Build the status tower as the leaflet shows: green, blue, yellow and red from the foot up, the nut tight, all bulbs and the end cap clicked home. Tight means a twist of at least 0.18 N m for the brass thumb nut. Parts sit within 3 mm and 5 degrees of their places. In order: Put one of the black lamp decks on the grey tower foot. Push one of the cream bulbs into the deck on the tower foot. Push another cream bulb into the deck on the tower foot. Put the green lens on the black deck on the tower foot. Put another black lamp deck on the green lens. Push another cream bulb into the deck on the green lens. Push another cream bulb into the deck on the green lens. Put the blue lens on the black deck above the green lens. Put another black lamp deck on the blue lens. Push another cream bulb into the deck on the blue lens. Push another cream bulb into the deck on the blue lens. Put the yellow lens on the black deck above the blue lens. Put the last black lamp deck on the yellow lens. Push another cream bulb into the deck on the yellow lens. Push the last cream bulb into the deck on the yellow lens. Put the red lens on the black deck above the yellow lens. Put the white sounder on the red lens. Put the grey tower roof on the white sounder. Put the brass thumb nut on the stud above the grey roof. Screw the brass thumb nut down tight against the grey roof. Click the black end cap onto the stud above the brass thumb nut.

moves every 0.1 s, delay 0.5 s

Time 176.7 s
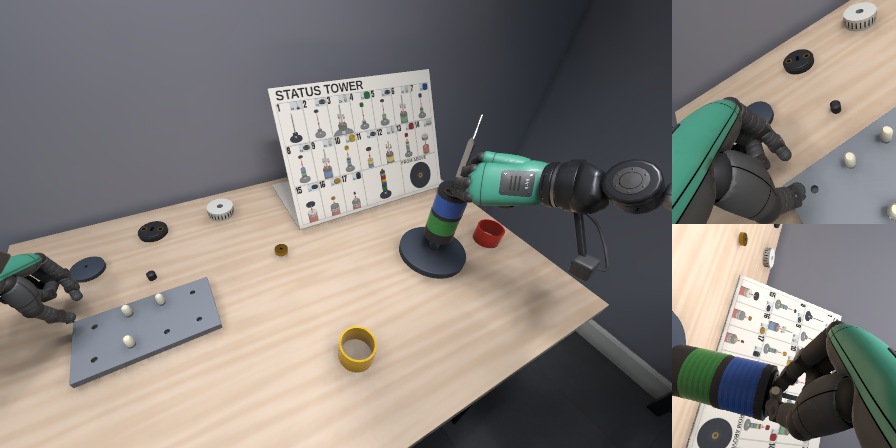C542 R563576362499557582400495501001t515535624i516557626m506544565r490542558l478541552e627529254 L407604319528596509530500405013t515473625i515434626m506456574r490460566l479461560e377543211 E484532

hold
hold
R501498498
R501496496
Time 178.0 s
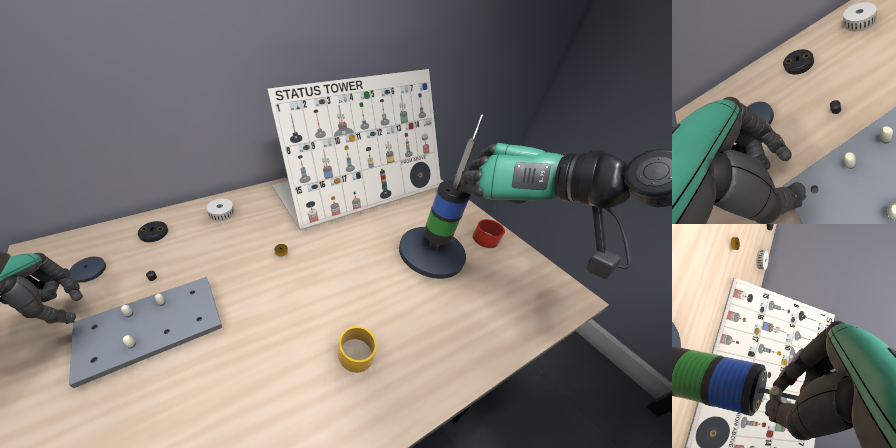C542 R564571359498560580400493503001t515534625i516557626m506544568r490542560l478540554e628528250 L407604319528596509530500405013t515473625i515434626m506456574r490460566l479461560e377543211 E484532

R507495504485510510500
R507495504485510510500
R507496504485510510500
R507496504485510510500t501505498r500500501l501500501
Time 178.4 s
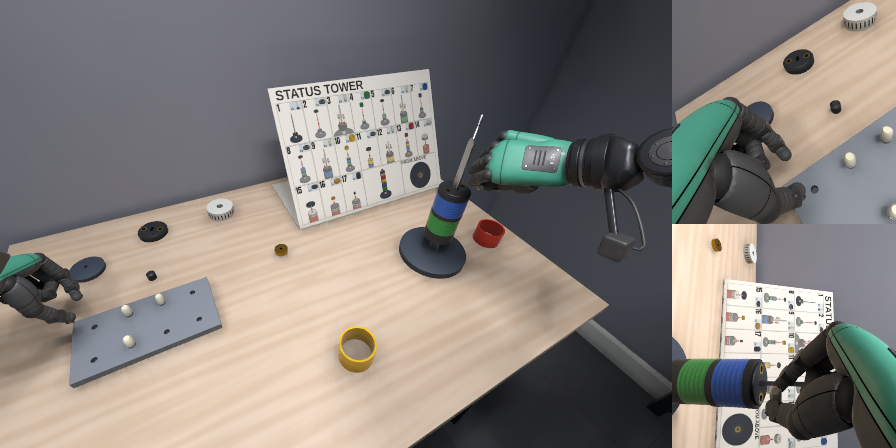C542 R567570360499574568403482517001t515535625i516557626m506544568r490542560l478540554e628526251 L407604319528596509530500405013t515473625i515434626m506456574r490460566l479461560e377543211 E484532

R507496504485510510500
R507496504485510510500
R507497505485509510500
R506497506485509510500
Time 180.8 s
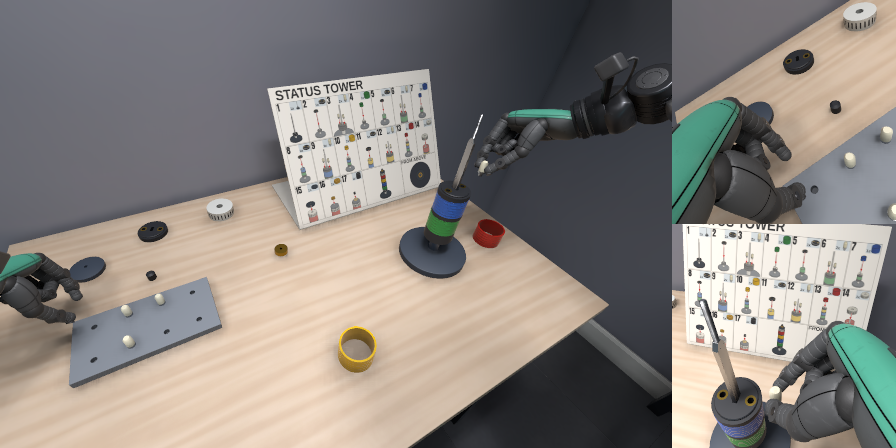C542 R573568373446582481464497593001t516535624i516557626m506544568r490542561l479540555e618538277 L407604319528596509530500405013t515473625i515434626m506456574r490460566l479461560e377543211 E484532

R485503495
R485504495
R489503496
R494503498
R498504499
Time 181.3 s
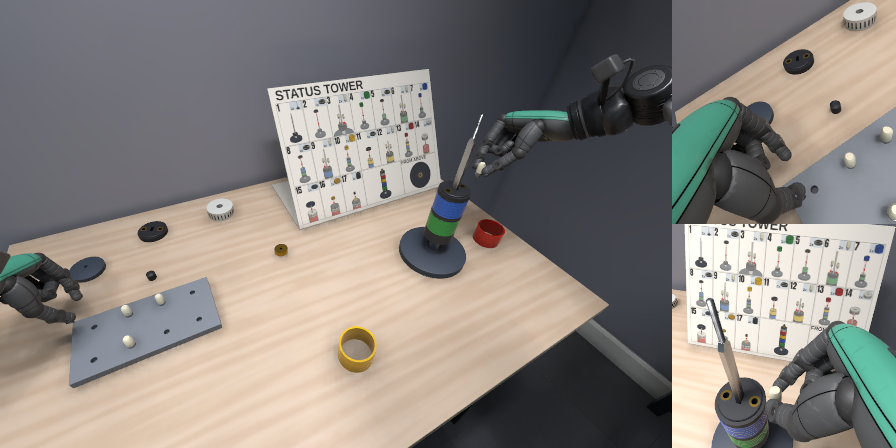C542 R571569372446582481464497593001t516535624i516557626m506544568r490542561l479540555e619538277 L407604319528596509530500405013t515473625i515434626m506456574r490460566l479461560e377543211 E484532

hold
R500503499
hold
hold
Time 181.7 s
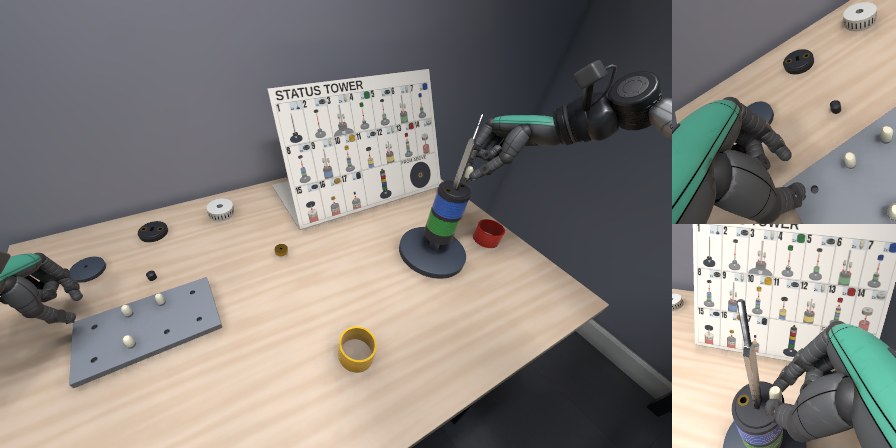C542 R566570371446582481463497593001t516535624i516557626m506544568r490542561l479540555e619538276 L407604319528596509530500405013t515473625i515434626m506456574r490460566l479461560e377543211 E484532

hold
R500500500
R500501500
R500502500
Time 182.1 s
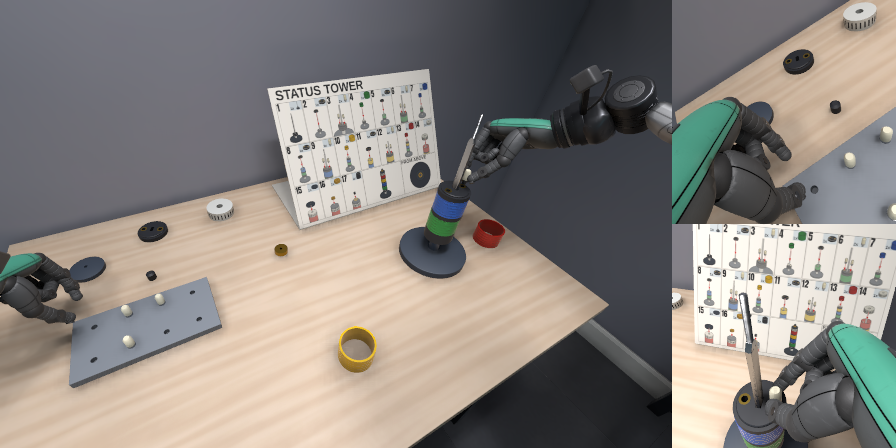C542 R566572370446582481464497593001t516535624i516557626m506544568r490542561l479540555e619538276 L407604319528596509530500405013t515473625i515434626m506456574r490460566l479461560e377543211 E484532

R500503500
hold
R500502500
hold
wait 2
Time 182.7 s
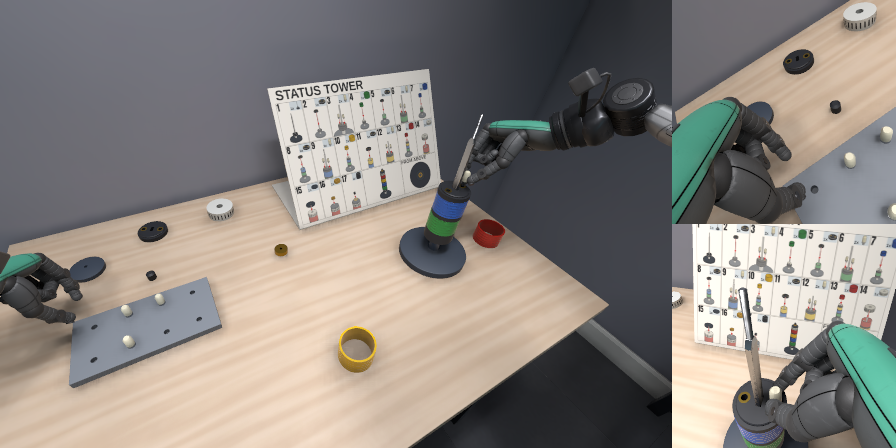C542 R566572370446582481463497593001t516535624i516557626m506544568r490542561l479540555e619538276 L407604319528596509530500405013t515473625i515434626m506456574r490460566l479461560e377543211 E484532

R500500500t502507498i501493497
R500501500t502511497i502488496m500500499r500500498l500500499
R500502499t502512497m500500497r500501497l500501498
R500503499
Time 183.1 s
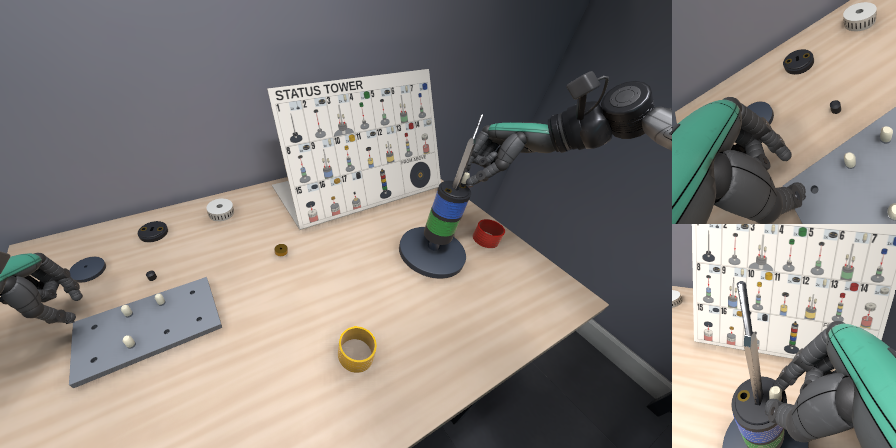C542 R566573370446582481463497593001t516535624i516557626m506544568r490542561l479540555e619538276 L407604319528596509530500405013t515473625i515434626m506456574r490460566l479461560e377543211 E484532

R500504499m500500497r500501497l500501498
R500505500m500501498l500501498
R500506500
R500507500499500500500t500514495i502486494m500501499
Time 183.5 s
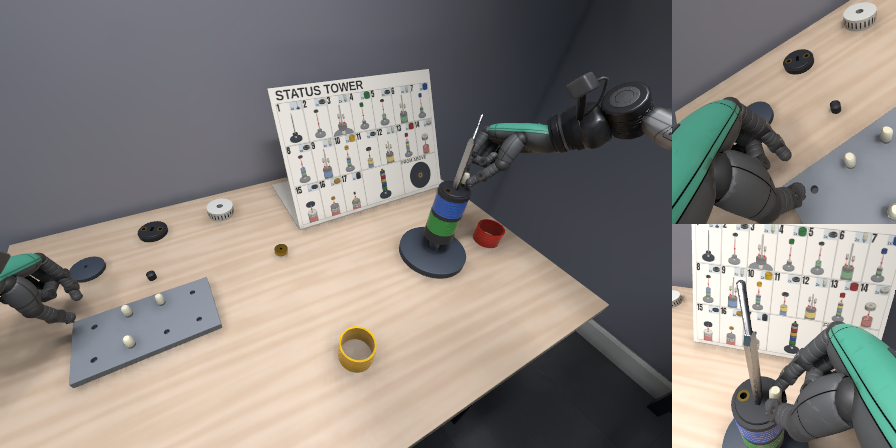C542 R566574370446582481464497593001t516535624i516557626m506544568r490542560l479540554e619538276 L407604319528596509530500405013t515473625i515434626m506456574r490460566l479461560e377543211 E484532

R500507499t500516494i502483493m500500499
R500507499t500518493i503481492
Rt500520492i504479491
Rt500516494i503483493
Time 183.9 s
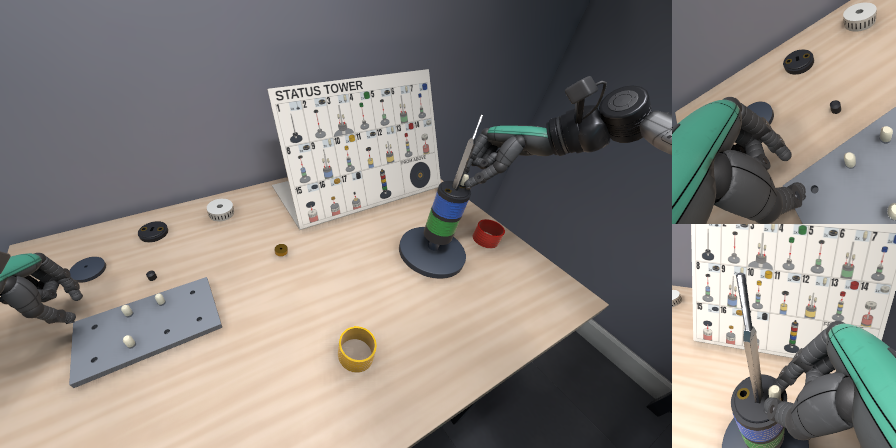C542 R566575371446582482464497593000t517535624i517557626m507545564r490543557l478542552e619538276 L407604319528596509530500405013t515473625i515434626m506456574r490460566l479461560e377543211 E484532

R499505500t499505499i499493498
R499504500t500499500i500501500
R500502499t499499500i499502500
R500500499t499498500i499502500
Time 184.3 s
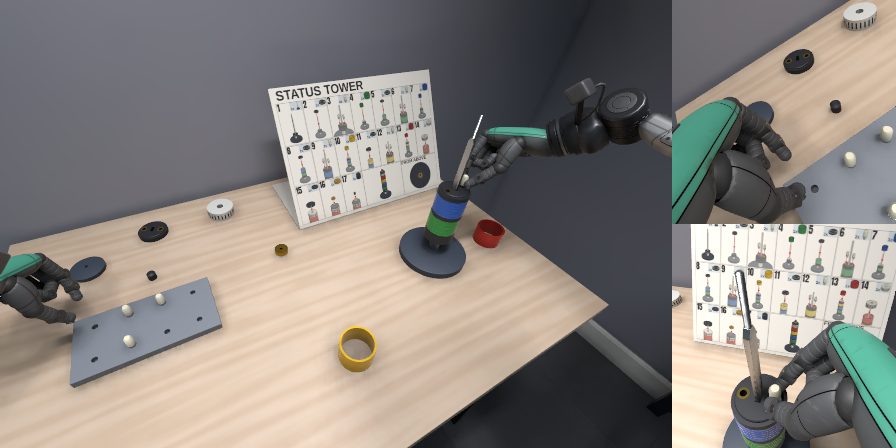C542 R566575371445582482464497593000t518536624i518556626m507545563r490543556l478542551e619538276 L407604319528596509530500405013t515473625i515434626m506456574r490460566l479461560e377543211 E484532

R500498500t499498500i499503500
R500497500t500496500i499504500
Ri499504500
Rt499499500i499504500m500500502r500499504l500500502
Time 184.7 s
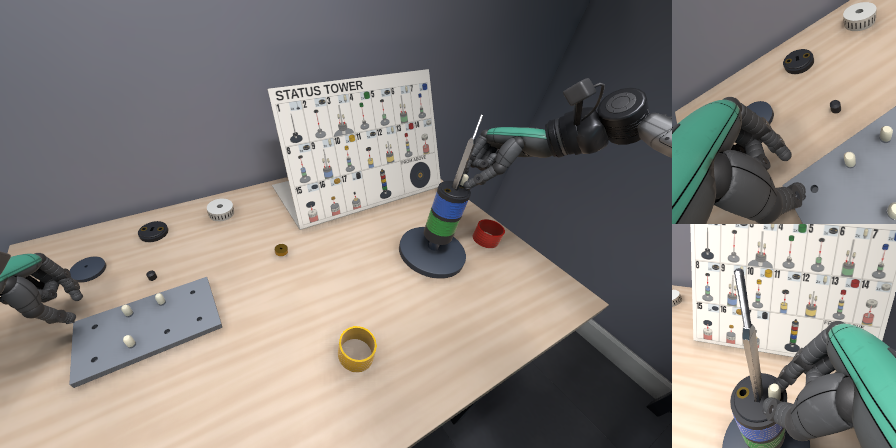C542 R565575371445582481464497593002t518534624i516557626m507545563r490543556l478542551e619538276 L407604319528596509530500405013t515473625i515434626m506456574r490460566l479461560e377543211 E484532

Rt498500500i500502500m500499507l501498505
Rm500499505r500497505l500499503
Rm500497505r500497504l501498505
R500499500t499500500m500499504r500498504
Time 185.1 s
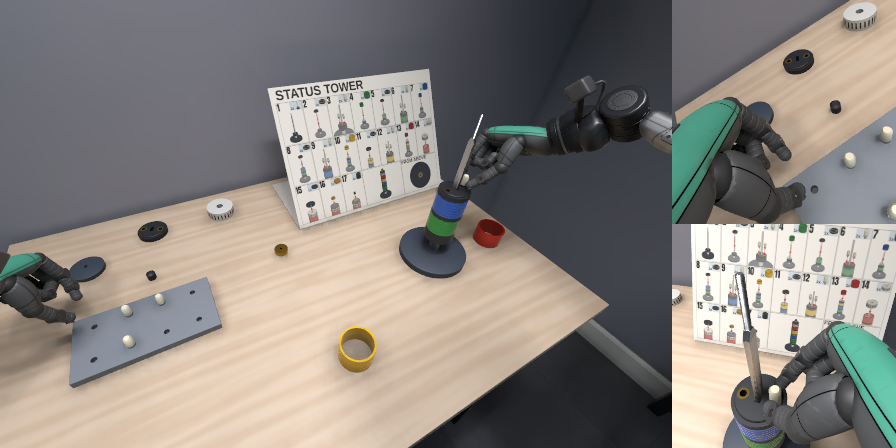C542 R565575370446582481464497593007t518531624i516561626m507545563r490543556l478542551e619538276 L407604319528596509530500405013t515473625i515434626m506456574r490460566l479461560e377543211 E484532

R500498500m500499504r500500502
Rt499505500i500494500m499501504r500501503l500500502
R500498500
Rt500505500i501493500
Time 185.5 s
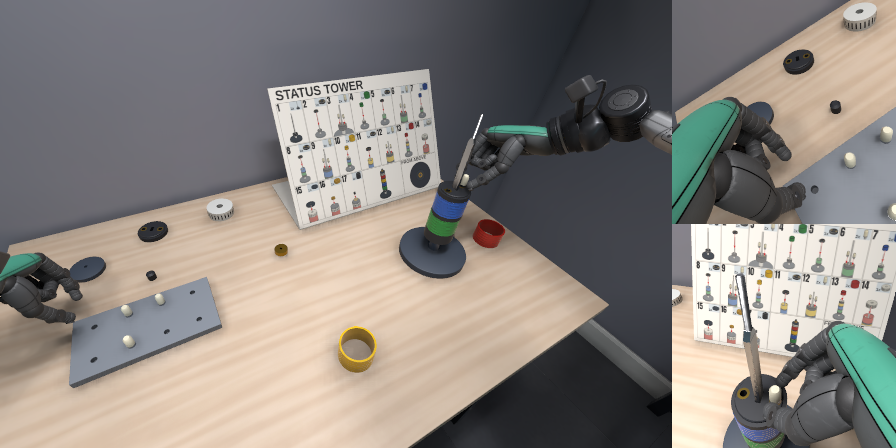C542 R565574370446582481464497593008t516530624i515564626m507544568r490540561l478540555e619538276 L407604319528596509530500405013t515473625i515434626m506456574r490460566l479461560e377543211 E484532

Rt500505500i501493500
Rt501504499i501494498
Rt501513495i502485494m500500498r500501498l501500498
Rt503522491i504478489m501500497r500500497
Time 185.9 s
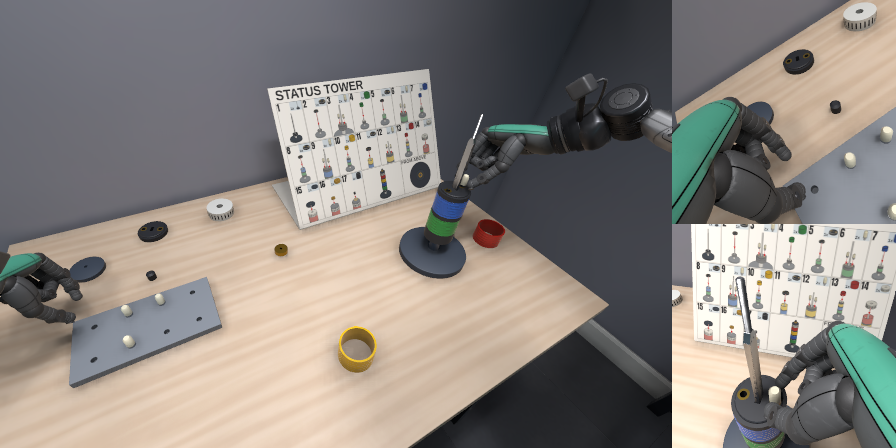C542 R566574370446582481464497593005t515532624i515561626m506543573r490540565l479539559e619538276 L407604319528596509530500405013t515473625i515434626m506456574r490460566l479461560e377543211 E484532

Rt503525489i504478489l501500497
Rt503522492i504480492m500500497r500500497
Rt502514495i501487495m500500497r500500497l500500498
Rt503510497i501489496m500500497r500500497l500500498
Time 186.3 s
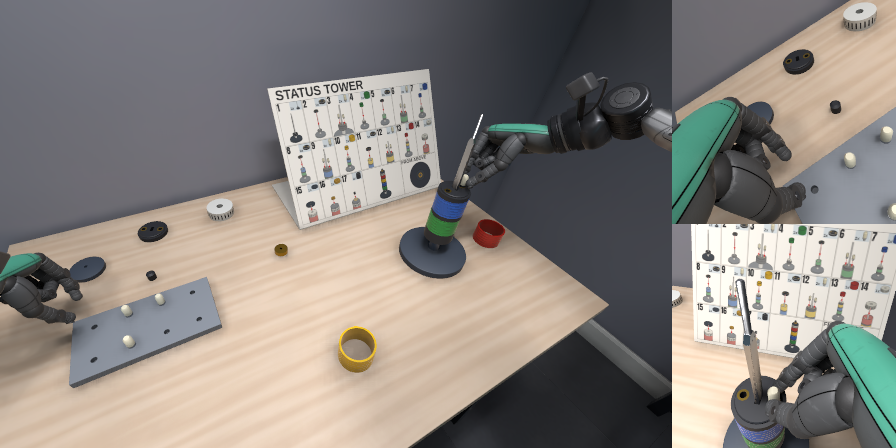C542 R566574370446582481464497593001t515534625i516557626m506543574r490540566l478539559e619538276 L407604319528596509530500405013t515473625i515434626m506456574r490460566l479461560e377543211 E484532

Rm500500497r500500497l500500498
Rm500500497l500501498
Rm500500497r500501497l500501498
R500500499
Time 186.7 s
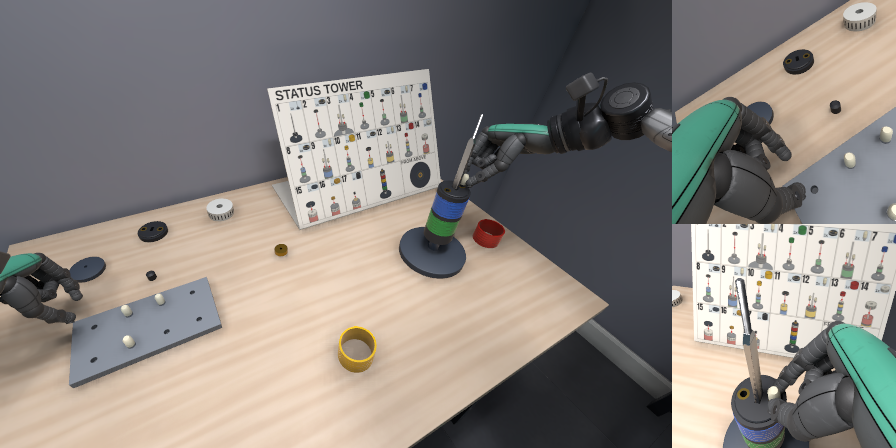C542 R565574370446582481464497593000t514536624i516556626m506543570r490540562l479539556e619538276 L407604319528596509530500405013t515473625i515434626m506456574r490460566l479461560e377543211 E484532

R500501499m500500497l500501498
Rm500501498r499501498
R500502500
R500504500
R500505500t503511497i502489496m500501499r500502499
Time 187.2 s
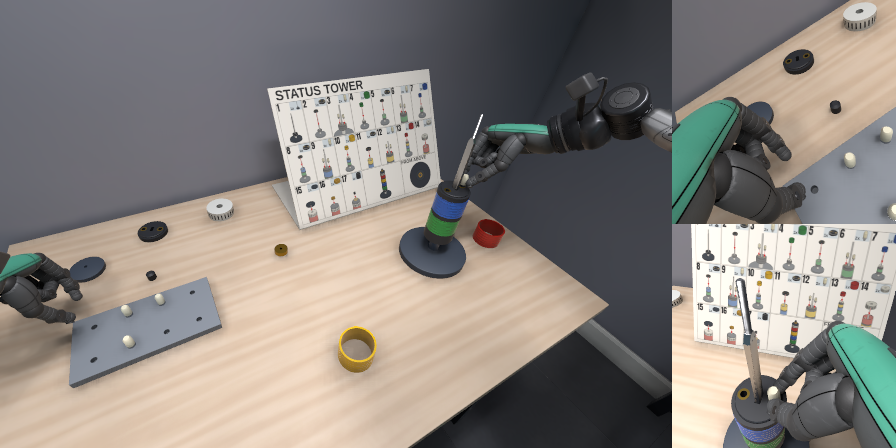C542 R565574370446582481464497593000t514536624i516556626m506544566r490540559l479540553e619538276 L407604319528596509530500405013t515473625i515434626m506456574r490460566l479461560e377543211 E484532

R499506500t503514496i502487495
R499506500t503516495i503485494
R499507499t502518493i503483493
R499507499t502521492i504480492
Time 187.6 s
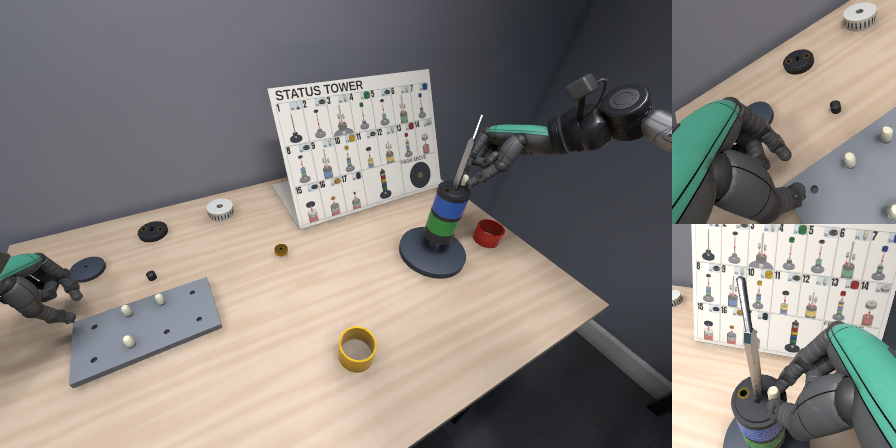C542 R566574370446582481464497593000t514536624i516556626m507544564r490541556l478541551e619538276 L407604319528596509530500405013t515473625i515434626m506456574r490460566l479461560e377543211 E484532

Rt502523491i504478490
Ri504477489
hold
Rt501523490
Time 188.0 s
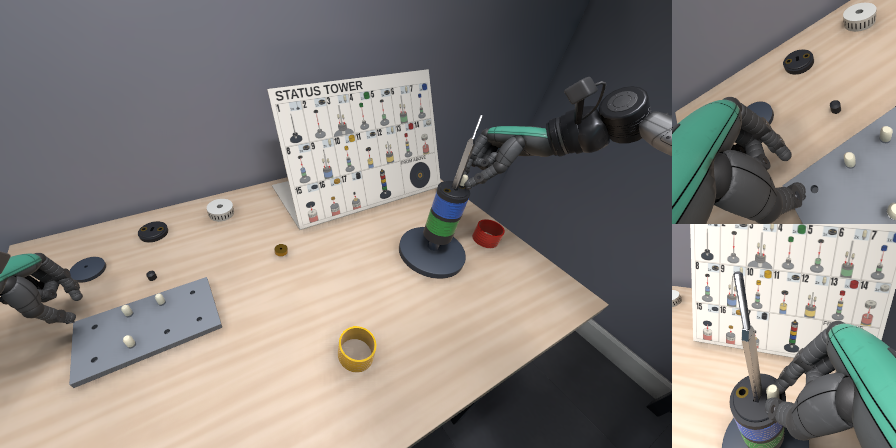C542 R566575371445582482464497593000t516536624i516556625m507545563r490543556l478541551e619538276 L407604319528596509530500405013t515473625i515434626m506456574r490460566l479461560e377543211 E484532

hold
hold
R498507499
R499508500
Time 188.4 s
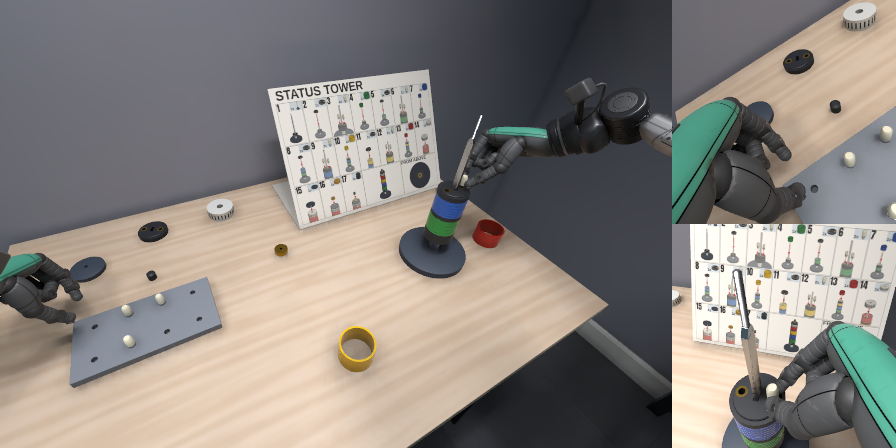C542 R566575371445582482464497593000t517537624i516556625m507545563r490543556l478541551e619538276 L407604319528596509530500405013t515473625i515434626m506456574r490460566l479461560e377543211 E484532

R499509500
R499510500
hold
hold
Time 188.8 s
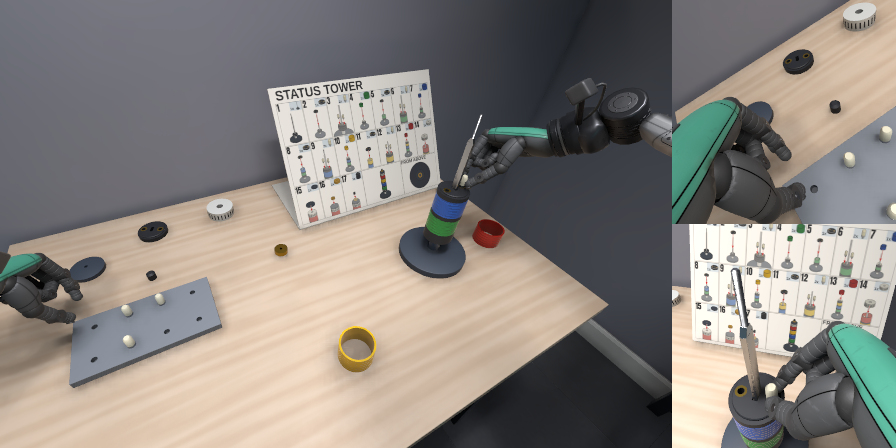C542 R566575371445582482464497593000t517537624i518556626m507545563r490543556l478541551e619538276 L407604319528596509530500405013t515473625i515434626m506456574r490460566l479461560e377543211 E484532

R499507499
R499505499
R499504500
R499502500t500516494i501481492
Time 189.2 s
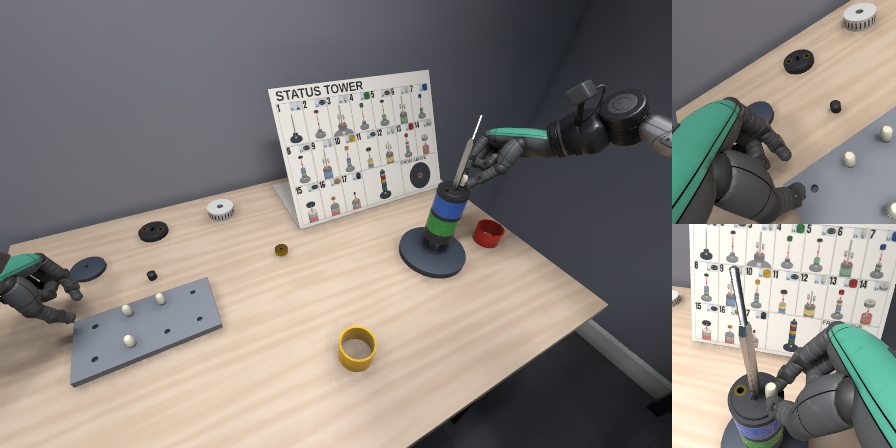C542 R566575371445582482464496593000t517537623i518556626m507545563r490543556l478541551e619539276 L407604319528596509530500405013t515473625i515434626m506456574r490460566l479461560e377543211 E484532

R499501500t500506498i500494498
R499500500t501500500i500501500
R499499500t501499500i501502500
R499497500t501499500i501502500
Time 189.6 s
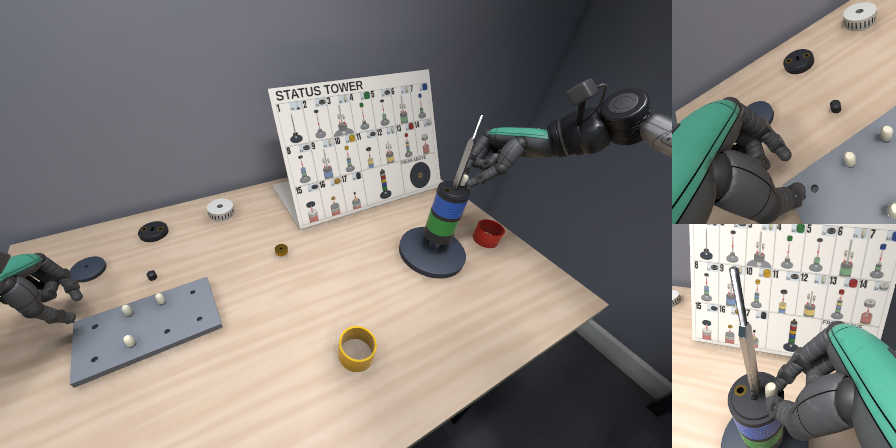C542 R566575371445582482464497593000t517538623i518556626m507545563r490543556l478541551e619538276 L407604319528596509530500405013t515473625i515434626m506456574r490460566l479461560e377543211 E484532

R500496500t500498500i500502500
R500496500t500495500i500506500m500499502r500499501l500499501
R500496500501500498500t499492500i498507499m500499505r500499502l500499504
R500495500502500495500t499494500m500500506r500498506l500499503
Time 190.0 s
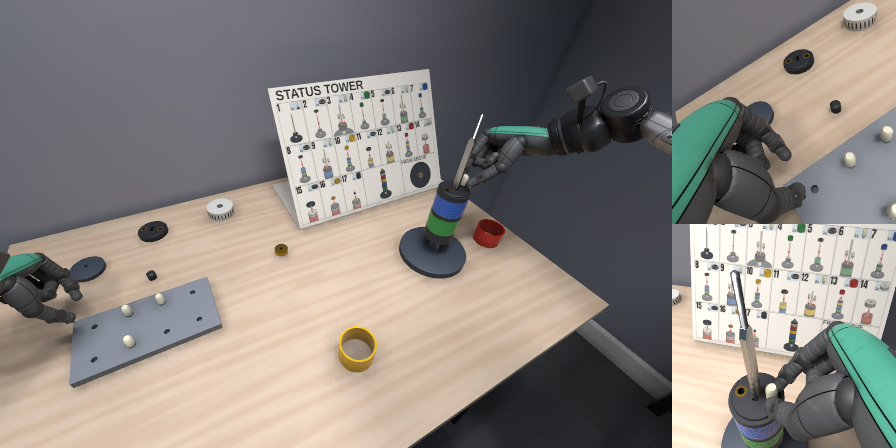C542 R566575371446582481464497593001t517536624i518558626m507545563r490543556l478541551e619538276 L407604319528596509530500405013t515473625i515434626m506456574r490460566l479461560e377543211 E484532

R501493500503499490500t499497501i498503500m500500506r500499504l501499506
R501491500504498486500t499499500m500500506r500497504
R501490501505498485500i499500500m500499504r500499505l501499504
R500491501505498485500t499500500m500499504l500500502
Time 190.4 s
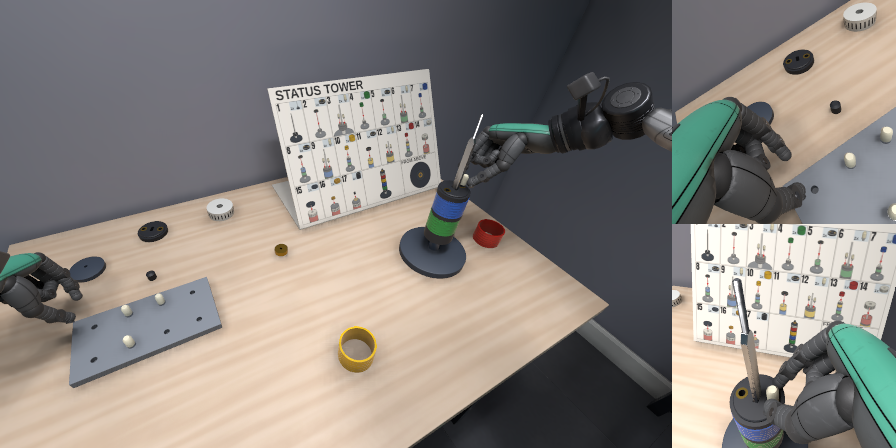C542 R566573371446582481464497593006t517532624i518562626m507545564r490543556l478541552e619538276 L407604319528596509530500405013t515473625i515434626m506456574r490460566l479461560e377543211 E484532

R501493501504499488500m500500502r500501503
R501494501503499492500
R501497500502500496500r500500501
hold
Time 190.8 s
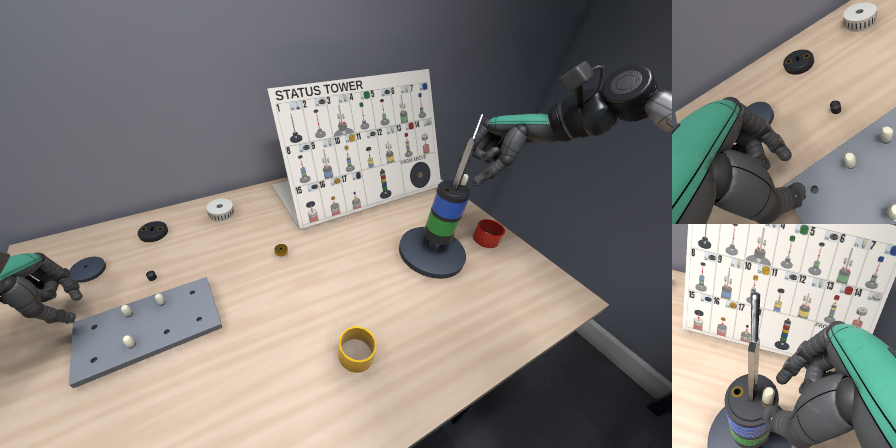C542 R567571371459590484462499592013t516528624i516567626m507544572r490540562l479539558e619537276 L407604319528596509530500405013t515473625i515434626m506456574r490460566l479461560e377543211 E484532

hold
hold
R498502500
R496503499
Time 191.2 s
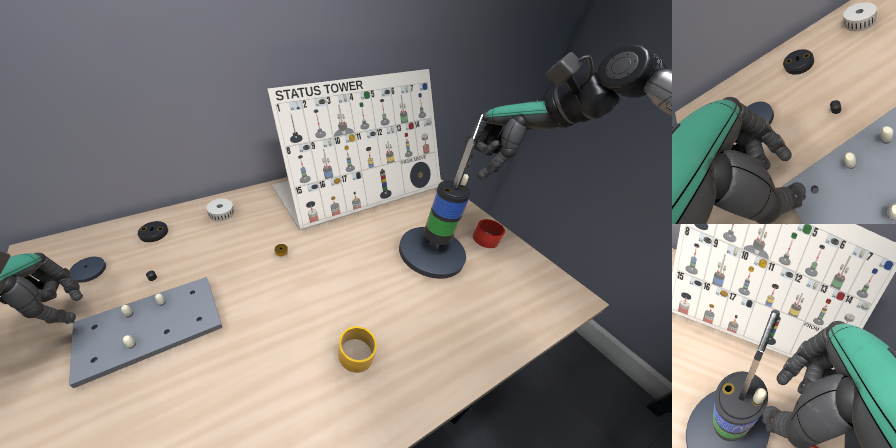C542 R568569371472595488460500592013t515527624i515566625m507544574r490540566l478539559e619537277 L407604319528596509530500405013t515473625i515434626m506456574r490460566l479461560e377543211 E484532

R494506498
R493508497
R494509498
R496508498t500503500i500498500
R498506499t500505500i500496500
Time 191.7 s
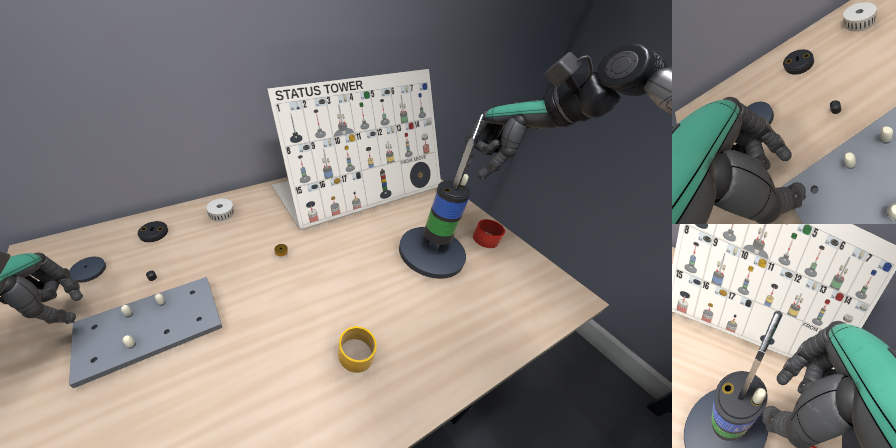C542 R568569371473596489461500592013t515527624i515566625m507544574r490540566l478539559e619536277 L407604319528596509530500405013t515473625i515434626m506456574r490460566l479461560e377543211 E484532

R500504499t500505500
R500501500t500505500i500496500
R500500500t500504500i500496500
Rt500504500i500496500
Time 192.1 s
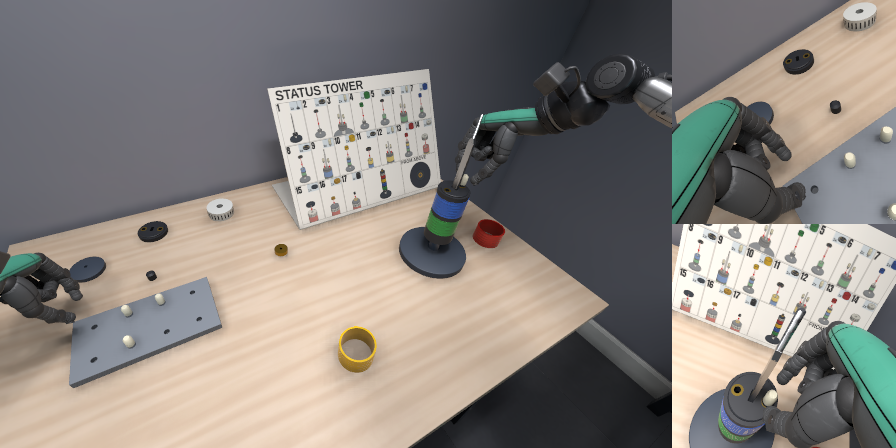C542 R565572371473596489461500592013t515527624i515566625m507544574r490540566l478539559e619537277 L407604319528596509530500405013t515473625i515434626m506456574r490460566l479461560e377543211 E484532

Rt500499500i501496500
Rt500499500i501495500
Rt500504499i500498499
Rt501510497i501495498m500500497r500500498l501500498
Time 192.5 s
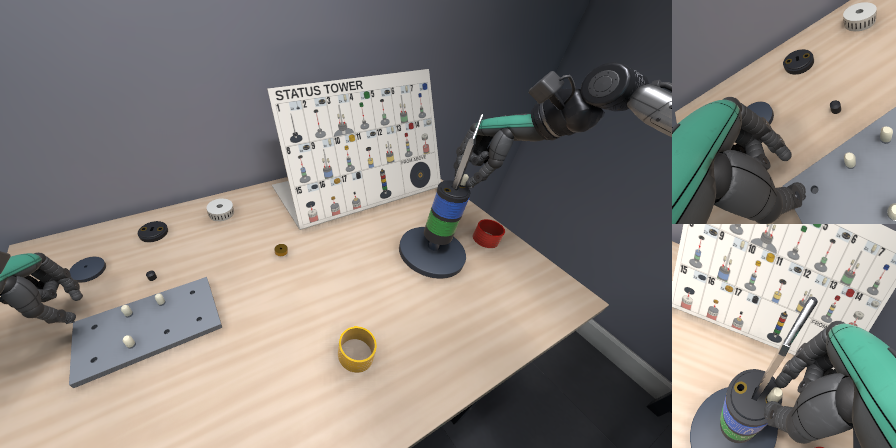C542 R565573370473596489461500592006t515533624i516563625m507544574r490540566l478539559e619537276 L407604319528596509530500405013t515473625i515434626m506456574r490460566l479461560e377543211 E484532

Rt501511497r500500497
Ri501494498m500500497l501500497
Rt500507498m500500497r500500497
Rm500500497r500500497l500500498
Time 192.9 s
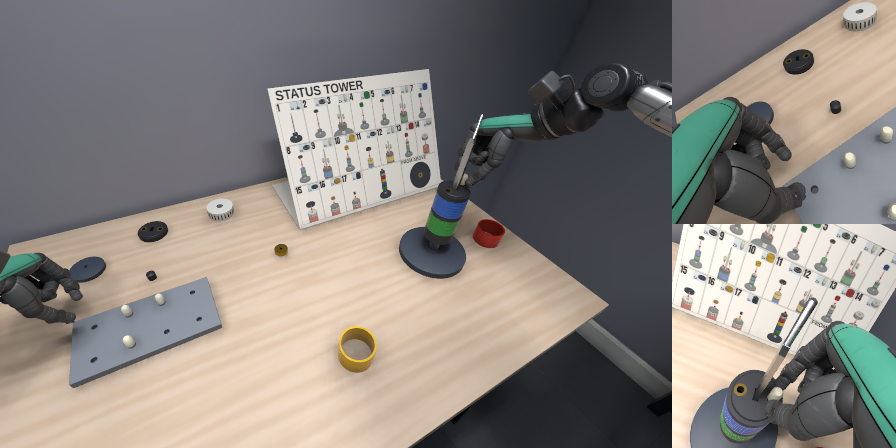C542 R565573370473596489461500592003t515533625i516558626m507544574r490540566l478539559e619537276 L407604319528596509530500405013t515473625i515434626m506456574r490460566l479461560e377543211 E484532

Rt502513496i502488496m500500497r500500497l500500498
R500500500t502520492i503480492m500500497r500500497l500500498
R500502500t503523490i504478490m500500497l500501498
R500503500m500500497r500501498l500501498
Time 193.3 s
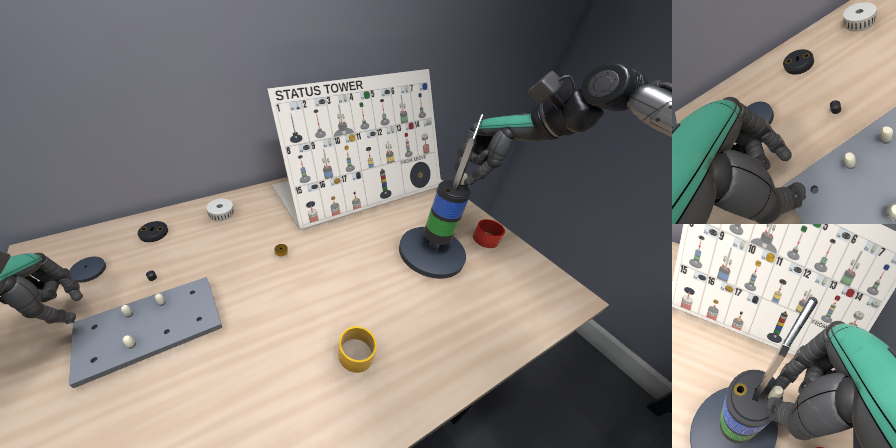C542 R565573370473596489461500592000t515536624i516559625m507544571r490540564l479539557e619537276 L407604319528596509530500405013t515473625i515434626m506456574r490460566l479461560e377543211 E484532

R500504500m500500497r500501498l500501498
R500505500m500500497l500501498
R500506500m500501498r499501498
R500507500
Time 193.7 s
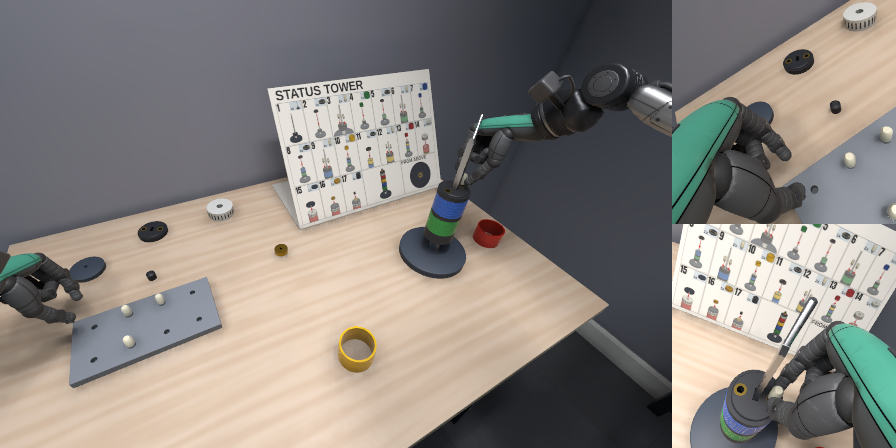C542 R565573370473596489461500592000t515537624i516558625m507544568r490540560l479540555e619537276 L407604319528596509530500405013t515473625i515434626m506456574r490460566l479461560e377543211 E484532

R499508500
Rr500502499
R499508500
hold
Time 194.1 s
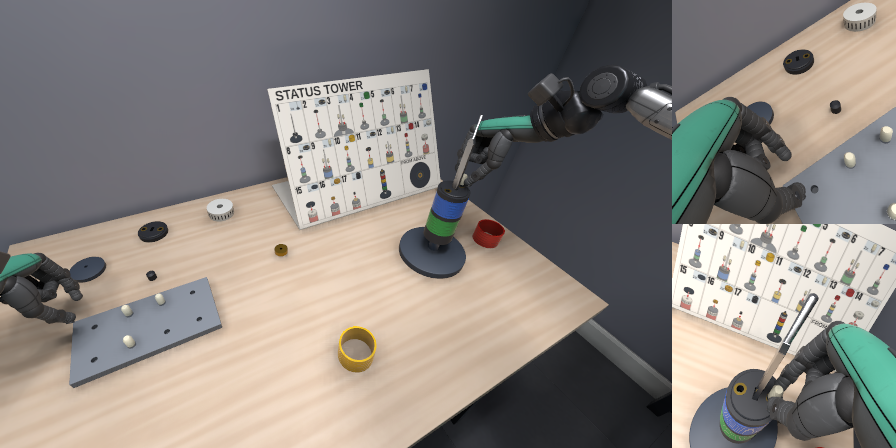C542 R565574371473596489461499592000t515537624i516557625m507544564r490541558l478541552e619537277 L407604319528596509530500405013t515473625i515434626m506456574r490460566l479461560e377543211 E484532

hold
hold
R500506499
R500504499
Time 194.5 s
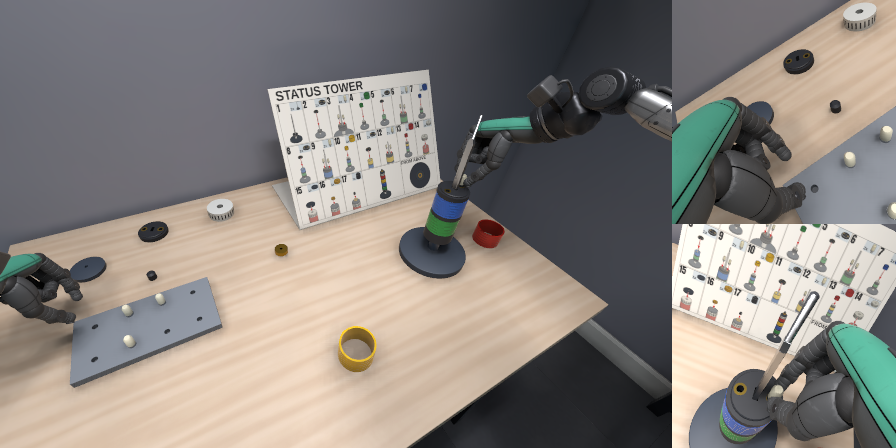C542 R565574371473596490461499592000t515537623i516557625m507545563r490542556l478541551e619537277 L407604319528596509530500405013t515473625i515434626m506456574r490460566l479461560e377543211 E484532

R500502500
R499501500499499499500
R499499500
R499498500
R500498500
Rt503516495i503485495m500500499l500501499
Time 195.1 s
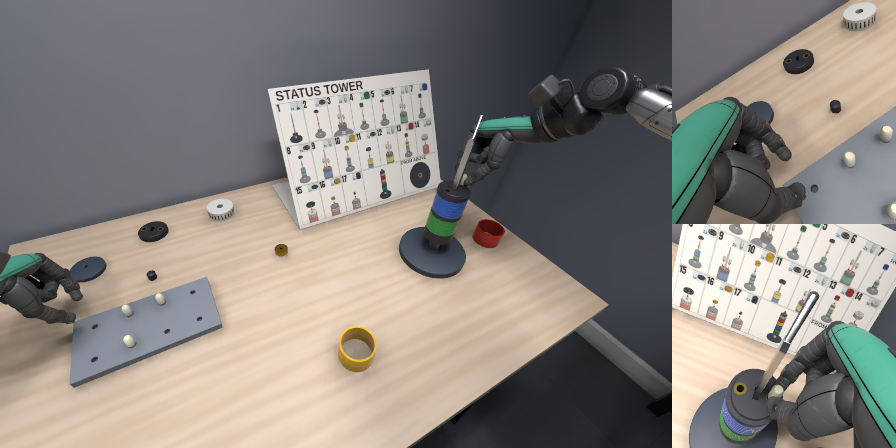C542 R565574371473596490461499592000t515537623i516557625m507545563r490543556l478541551e619537276 L407604319528596509530500405013t515473625i515434626m506456574r490460566l479461560e377543211 E484532

Rt502510497i501491497
hold
hold
hold
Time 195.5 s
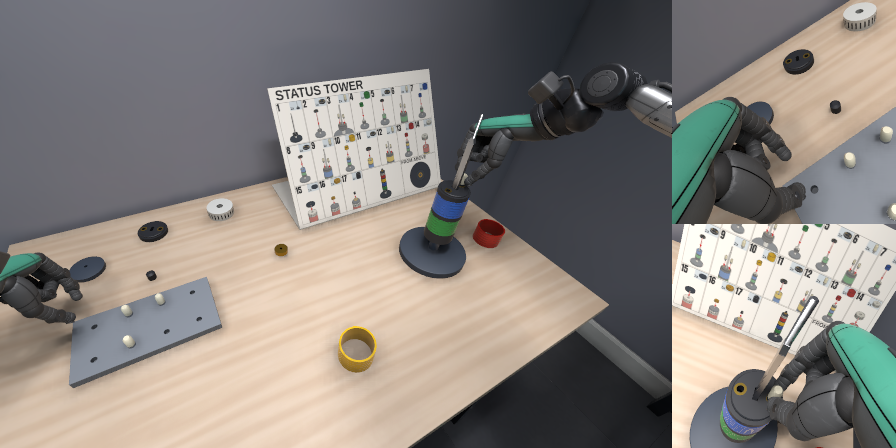C542 R565574370474596488460500592000t515537623i516557625m507545563r490543556l478541551e619537277 L407604319528596509530500405013t515473625i515434626m506456574r490460566l479461560e377543211 E484532

R500497500t502509497i501492497
R500495500t502508498i501493498e500495501
R500494500t502507498m500500501l501499501
R500494500t502506498i501494498
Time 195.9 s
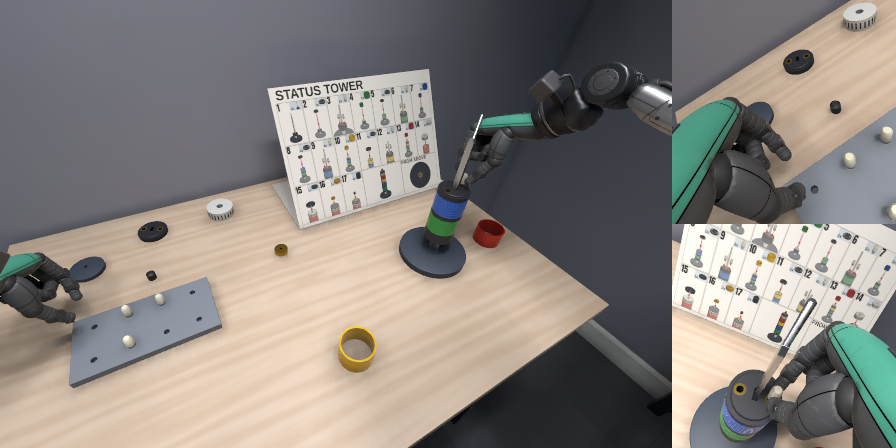C542 R565573370474596489460500592000t515537624i516558625m507545562r490543556l478542550e619537277 L407604319528596509530500405013t515473625i515434626m506456574r490460566l479461560e377543211 E484532

R500498499t501506499r500500501
R500500500m500499502l500500501
R500504500t501506499r500499501
R500505500r500499501
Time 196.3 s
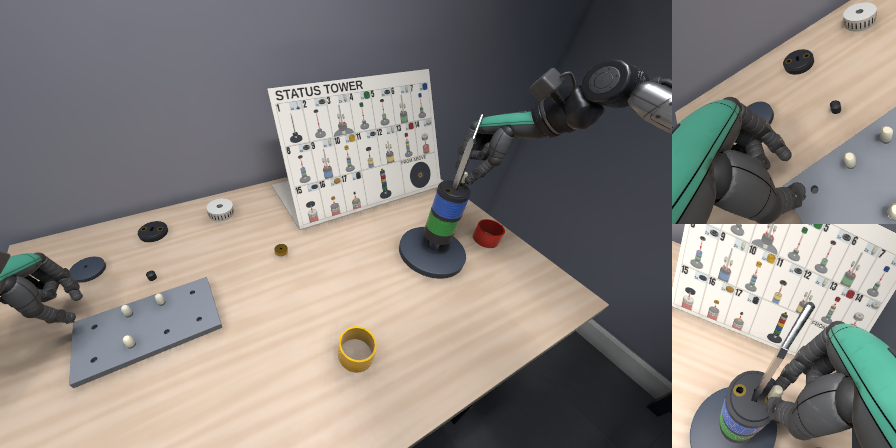C542 R565573370474596488460500592000t516537624i516558625m507545562r490543556l478542550e619537277 L407604319528596509530500405013t515473625i515434626m506456574r490460566l479461560e377543211 E484532

R500505500i501495499l501499501
R500503499
Rt500506498i501494498m499500501
hold
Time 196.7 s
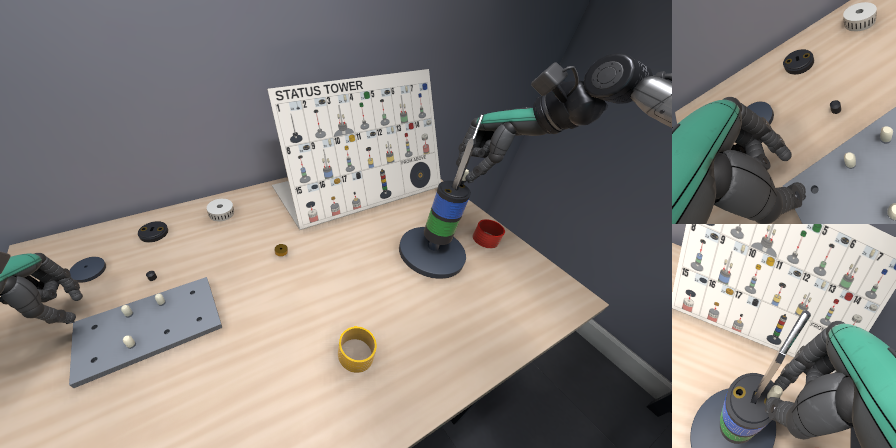C542 R565571370473596489460500592001t516536625i516558625m507545563r490543557l478541551e619536277 L407604319528596509530500405013t515473625i515434626m506456574r490460566l479461560e377543211 E484532

hold
hold
R500500500t501508498i501492498l500501500
R500501500t502512496i502489496m500500499r500501499l500501499
